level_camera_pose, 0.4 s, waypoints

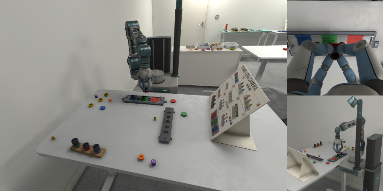R -13 470 879, -1 100 0, 52 1 -85, 19, tips 0 -19 156, 19 0 156, 0 19 156, -19 0 156. Base. Camera 568, -3 52 86, 100 7 0
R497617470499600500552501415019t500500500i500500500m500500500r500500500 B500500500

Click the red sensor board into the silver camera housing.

R510621463499600500552500415004t500519490i473500483m500472482r529500481
